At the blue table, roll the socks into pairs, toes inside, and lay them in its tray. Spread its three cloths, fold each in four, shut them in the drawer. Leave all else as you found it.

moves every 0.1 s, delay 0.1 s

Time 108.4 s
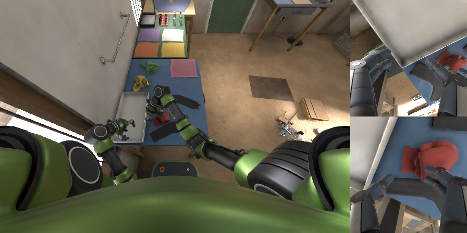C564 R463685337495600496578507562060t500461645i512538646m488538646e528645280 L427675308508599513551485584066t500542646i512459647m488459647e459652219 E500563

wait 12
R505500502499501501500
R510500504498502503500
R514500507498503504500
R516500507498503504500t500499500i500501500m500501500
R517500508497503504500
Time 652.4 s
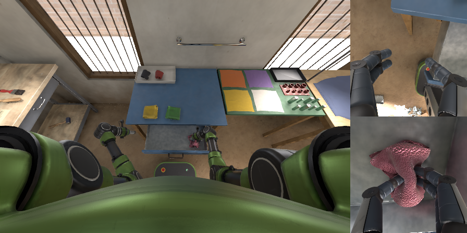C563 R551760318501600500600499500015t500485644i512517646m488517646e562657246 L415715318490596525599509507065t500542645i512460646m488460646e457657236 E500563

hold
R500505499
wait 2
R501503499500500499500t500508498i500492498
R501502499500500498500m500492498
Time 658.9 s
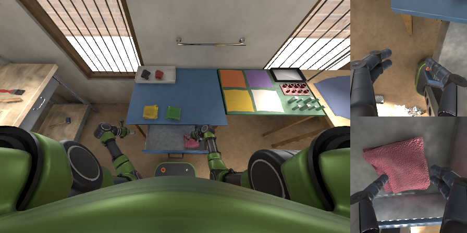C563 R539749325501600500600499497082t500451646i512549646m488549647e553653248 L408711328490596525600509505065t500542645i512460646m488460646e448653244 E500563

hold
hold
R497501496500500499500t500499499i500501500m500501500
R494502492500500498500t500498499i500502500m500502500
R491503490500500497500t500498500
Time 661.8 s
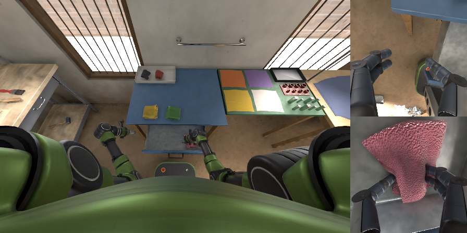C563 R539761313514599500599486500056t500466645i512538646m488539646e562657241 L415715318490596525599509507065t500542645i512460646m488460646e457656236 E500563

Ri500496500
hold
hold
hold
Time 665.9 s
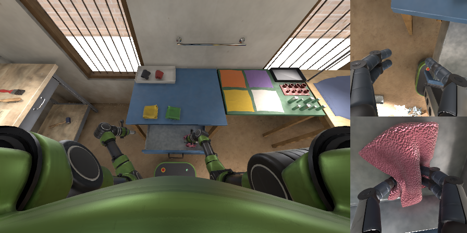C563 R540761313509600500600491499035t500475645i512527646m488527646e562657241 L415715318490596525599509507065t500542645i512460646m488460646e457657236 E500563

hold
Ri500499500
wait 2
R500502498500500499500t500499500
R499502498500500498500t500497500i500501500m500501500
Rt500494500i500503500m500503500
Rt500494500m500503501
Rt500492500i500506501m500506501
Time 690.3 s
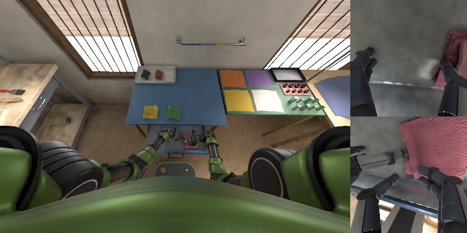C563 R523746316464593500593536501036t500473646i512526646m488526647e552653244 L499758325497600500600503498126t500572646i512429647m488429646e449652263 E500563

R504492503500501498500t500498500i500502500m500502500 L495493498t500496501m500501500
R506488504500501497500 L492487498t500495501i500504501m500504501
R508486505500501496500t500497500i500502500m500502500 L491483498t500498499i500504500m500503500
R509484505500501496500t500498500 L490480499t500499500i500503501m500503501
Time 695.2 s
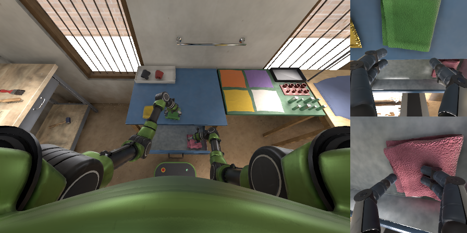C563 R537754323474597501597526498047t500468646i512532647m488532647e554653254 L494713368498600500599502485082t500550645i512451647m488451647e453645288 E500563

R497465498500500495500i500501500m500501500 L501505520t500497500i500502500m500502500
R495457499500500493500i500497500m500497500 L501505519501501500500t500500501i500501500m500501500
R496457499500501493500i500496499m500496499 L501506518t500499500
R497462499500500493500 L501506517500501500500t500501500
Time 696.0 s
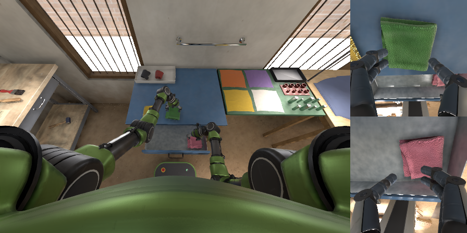C563 R535732323486599501599514498046t500468646i512531646m488531646e552653241 L495717381498600500599501483079t500548646i512453647m488452647e457636304 E500563

R500499499
hold
hold
L500504499
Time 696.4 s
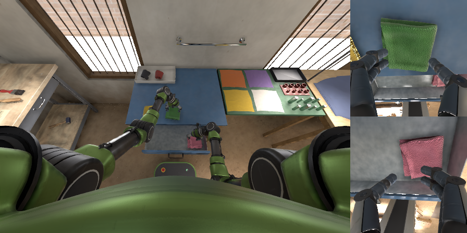C563 R535732323486599501599514498046t500468646i512531646m488531646e551653240 L495717381498600500599501483079t500548646i512453647m488452647e457636304 E500563

L500508499500499500500t500499500m500501500
L500513499
L500515499501498500500
L500516499
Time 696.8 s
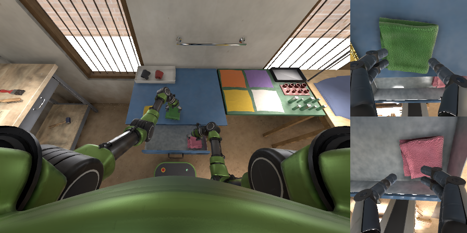C563 R535732323486599500599514498046t500468646i512531646m488531646e551653241 L495720381498600500599501484078t500548645i512453647m488453647e457635305 E500563

L500516499
L500515499
L500513499
L499508498
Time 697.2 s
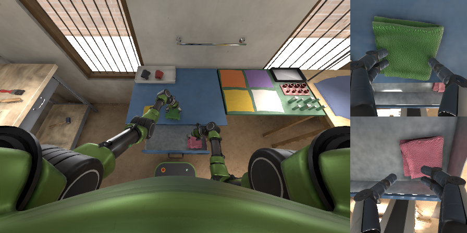C563 R535732323486599501599514498046t500468646i512531646m488531646e551653241 L496726381498600500599502485078t500548645i512453647m488453647e458633308 E500563

hold
L499502498i500501500
Lt500501500
Lt500498500m500502500
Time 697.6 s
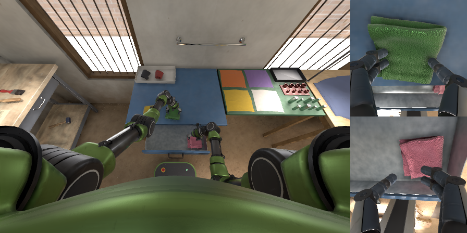C563 R535732323486599501599514498046t500468646i512531646m488531646e551653241 L496727381498600501599502485077t500547645i512453647m488453647e458631310 E500563

Lt500494500i500504500m500504500
Lt500492500i500506500m500506500
Lt500493500i500507500m500507500
Lt500493500i500507500m500507500
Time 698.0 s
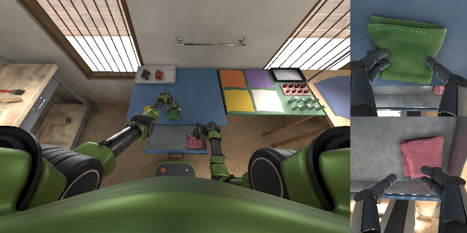C563 R535732323486599501599514498046t500468646i512531646m488531646e551653241 L496728381498600501599502485072t500543645i512454646m488455646e458631310 E500563

Lt500494499i500507500m500507500
Lt500494499i500507500m500507500
Lt500495500i500507500m500507500
L500502498t500495500i500507500m500507500
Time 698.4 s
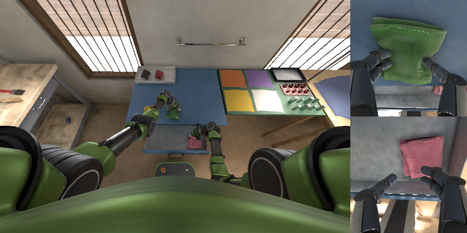C563 R535732323486599501599514498046t500468646i512531646m488531646e551653241 L496728381498600501599502485059t500537645i512460646m488461646e458631310 E500563

Lt500495500i500506500m500506500
Lt500495500i500506500m500506500
Lt500495499i500506499m500506499
Lt500495499i500506499m500506499
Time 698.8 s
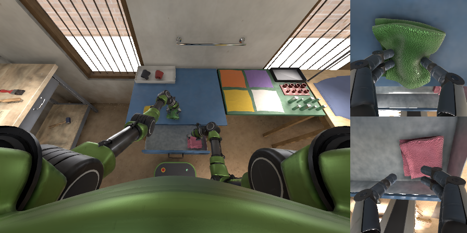C563 R535732323486599501599514498046t500468646i512531646m488531646e552653241 L496728381498600501599502485050t500532645i512465646m488466646e459631310 E500563

Lt500495499i500506499m500506499
Li500505500m500505500
L499501497500499500500t500497500i500505500m500505500
Lt500497500
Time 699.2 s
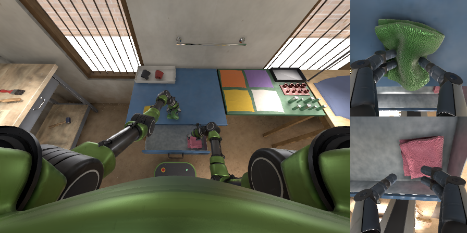C563 R535732323486599501599514498046t500468646i512531646m488531646e552653241 L496728381498600501599502485041t500527644i512470645m488470645e459631310 E500563

Lt500496500i500504500m500504500
Li500504500m500504500
Lt500496500i500504500m500504500
Li500504500m500505500
Lt500496500i500504500
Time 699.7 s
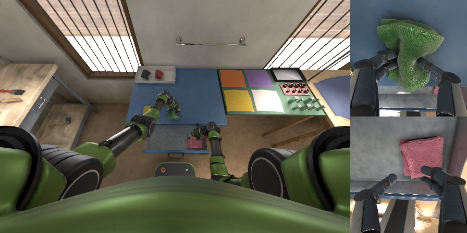C563 R535732323486599501599514498046t500468646i512531646m488531646e551653241 L495728381498600501599502486034t500524645i512474646m488474646e459631310 E500563

Lt500496499i500505500m500505500
hold
Lt500496499m500505499
Li500504499
L500501498t500496499
L500499498
L500497498i500504500m500504500
L500495497
L499493498
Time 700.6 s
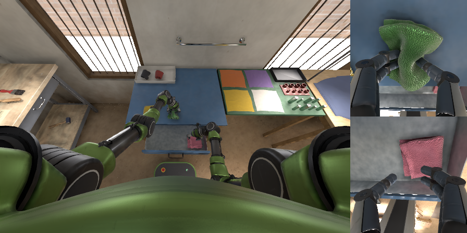C563 R535732323486599501599514498046t500468646i512531646m488531646e551653241 L496727381498600501599502486029t500523644i512476646m488476646e458632309 E500563

L499491498t500496499m500504499
L499491498i500503499
L500491498
L500492498i500503499
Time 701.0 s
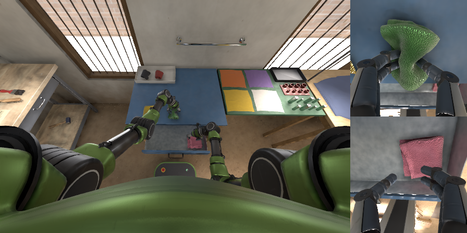C563 R535732323486599500599514498046t500468646i512531646m488531646e551653240 L495725381498600501599502486027t500522644i512477646m488478646e458634307 E500563

L500492498m500503500
L499494498
L499496498
Lt500496499m500503499
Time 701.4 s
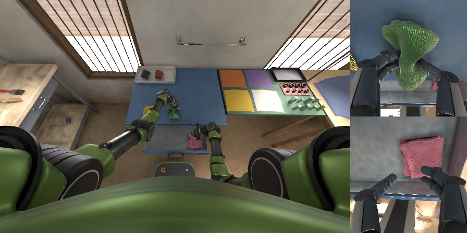C563 R535732323486599501599514498046t500468646i512531646m488531646e551653240 L496723380498600501599502486026t500521644i512478646m488479646e457635305 E500563

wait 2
Li500503500
L500497498
L500490494
L500484488500499500500
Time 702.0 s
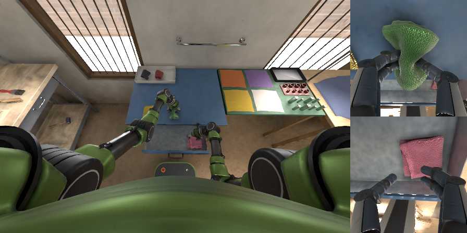C563 R535732323486599500599514498046t500468646i512531646m488531646e551653240 L495722380498600500599502486025t500521644i512478646m488479646e457635304 E500563

L499482483t500496499i500504499m500503499
L499484480500498500500
L499487477
L499490473499498500500
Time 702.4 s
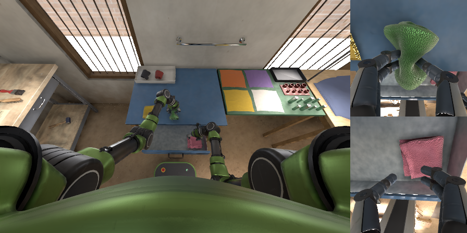C563 R535732323486599501599514498046t500468646i512531646m488531646e551653241 L495716375498600501599502487025t500521644i512479646m488479646e455641297 E500563

L498493469499498500500
L498495465500497500500
L498496463500497500500
L498497461500497500500
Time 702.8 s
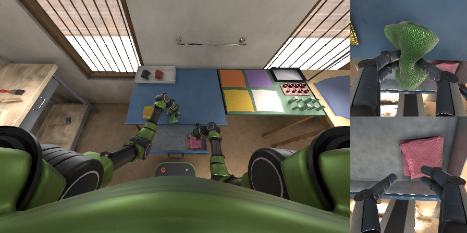C563 R535732323486599500599514498046t500468646i512531646m488531646e551653241 L495714364498600500599502490025t500521644i512479646m488479646e453646285 E500563

L498499460500497500500
L498501460500497500500
L498504459
L498506459499498500500
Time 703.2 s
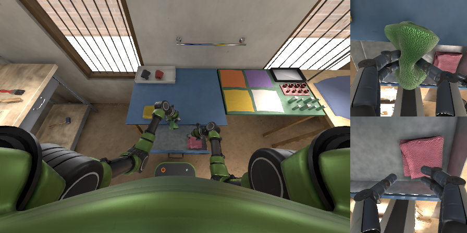C563 R535732323486599501599514498046t500468646i512531646m488531646e552653241 L494714351498600501600502494025t500521644i512479646m488479646e449651272 E500563

L499509460499497500500
L499511462500497500500
L498513466
L499516469500498500500
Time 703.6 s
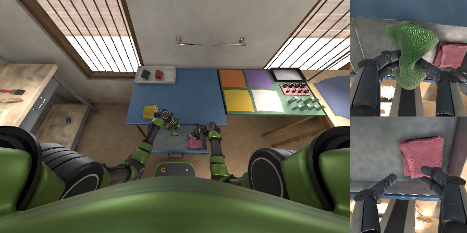C563 R535732323486599501599514498046t500468646i512531646m488531646e552653241 L493717337498600500600502497025t500521644i512479646m488479646e445653260 E500563

L499522472
L499528476
L499532481
L500532487
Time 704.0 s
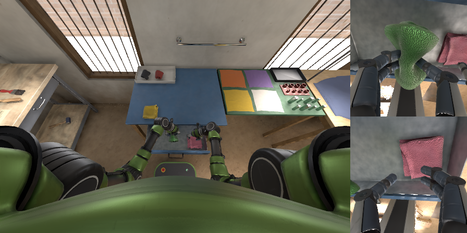C563 R535732324486599501599514498046t500468646i512531646m488531646e552653241 L493725328498600500600502498025t500521644i512479646m488479646e442653252 E500563

L500531492
L500530496
L500528498
L500527498
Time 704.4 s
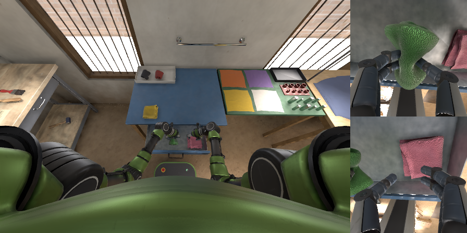C563 R535732324486599501599514498046t500468646i512531646m488531646e552653241 L493737326498600500600502498025t500521644i512479646m488479646e442653251 E500563

L499525498
L499521498
L500513499
hold
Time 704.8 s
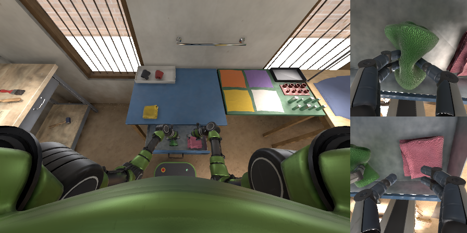C563 R535732323486599501599514498046t500468646i512531646m488531646e552653241 L493745325498600500600502498025t500521644i512479646m488479646e443653254 E500563

hold
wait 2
R502499499 L500502499
R504498498 L501505499
R506497498500500499500 L502506500
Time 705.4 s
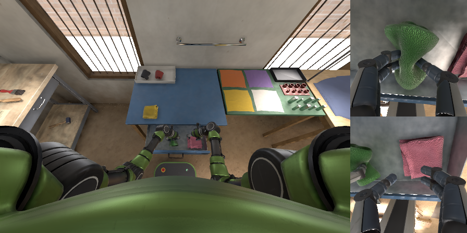C563 R536732323486599500599514498046t500468646i512531646m488531646e552653241 L493746325498600500600502498025t500521644i512479646m488479646e444653255 E500563

R507497498 L504507500
R508496498 L505506499
R508496498500500499500 L507506499
R508496498500500498500 L509505499
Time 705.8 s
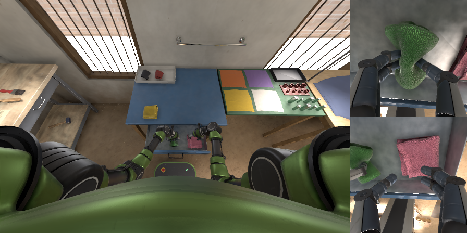C563 R538731323487599500599513498046t500468646i512531646m488531646e551653241 L494749325498600500600502498025t500521644i512479646m488479646e445653256 E500563

R509496498 L510505499
R509496498 L510505499
R509496498500500499500 L510506499
R509496497500500498500 L510506500
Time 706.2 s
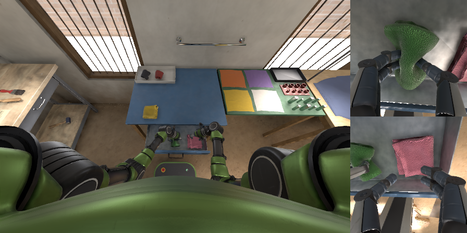C563 R541730323488599501599512498046t500468646i512531646m488531646e551653240 L497751325498600500600502498025t500521644i512479646m488479646e446653259 E500563

R509496497 L509506500
R508496497 L508506499
R507496498500500499500 L507506499
R507497498 L506505499
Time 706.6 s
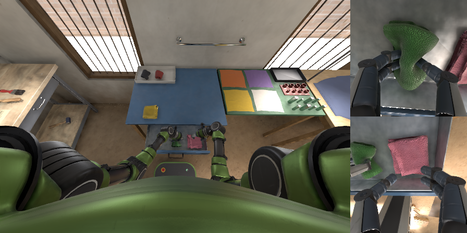C563 R544729322490599500599510498046t500468646i512531646m488531646e550653239 L501753325498600500600502498025t500521644i512479646m488479646e448653261 E500563

R506497498500500499500 L505504499500500499500
R504498499 L504503499
L502501499
hold
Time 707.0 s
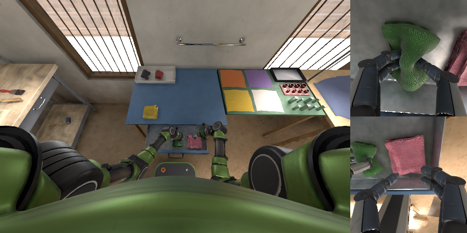C563 R546728321491600500600509497046t500468646i512531646m488531646e550653239 L503755325498600500600502498024t500521644i512479646m488479646e449652263 E500563

hold
hold
L500502499
L500504499
L500505499
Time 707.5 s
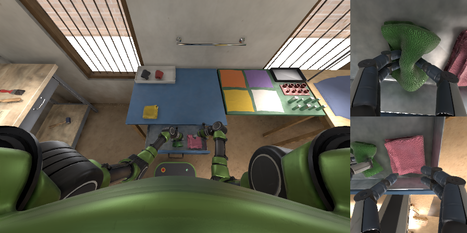C563 R547728322491600500600509498046t500468646i512531646m488531646e550653239 L503755325498600500600502498024t500521644i512479646m488480645e449652263 E500563

L499504499m500503500
L499504500
hold
L500503499
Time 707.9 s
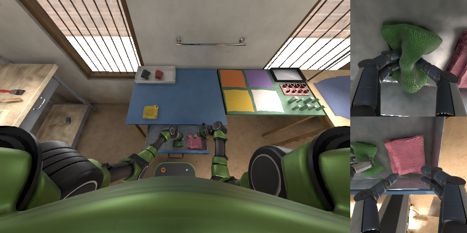C563 R547728322491600500600509498046t500468646i512531646m488531646e550653240 L503756325498600500600502498023t500520644i512480645m488480646e450652264 E500563

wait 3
L499502499500500501500t500497500i500502500m500502500
Lt500501501i500499501m500499501
Lt500505501i500496501m500495501
Lt500507501i500494501m500494501
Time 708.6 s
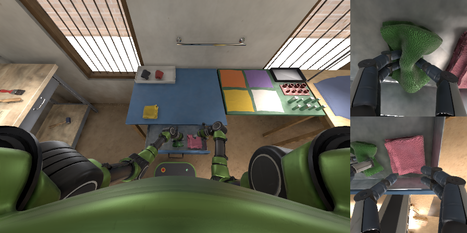C563 R547728322491600500600509498046t500468646i512531646m488531646e550653240 L503756325497600500600503498024t500521644i512479646m488480646e450652265 E500563

Lt500509501i500492501m500491501
Lt500507501i500493501
Lt500509501i500490501m500490501
L499503498500500499500t500508500i500491500m500490500
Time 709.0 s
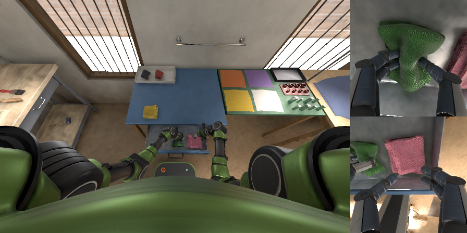C563 R547728322491600500600509498046t500468646i512531646m488531646e550653240 L503756326497600500600503498038t500529645i512474646m488474646e450652265 E500563

Lt500510500i500489500m500489500
Lt500509500i500490500m500490500
Lt500508500i500490500m500490500
Lt500509500i500490500m500490500
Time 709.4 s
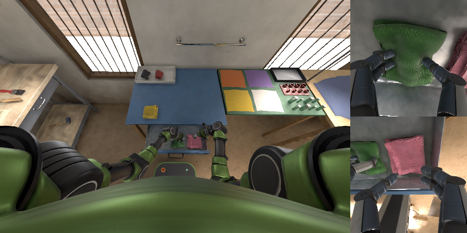C563 R547728322491600500600509498046t500468646i512531646m488531646e550653240 L503756326498600500600502498057t500538645i512464646m488464646e450652265 E500563

Li500492500m500492500
Lt500507500i500491501m500491500
Li500494501
Lt500498500i500501501m500501501
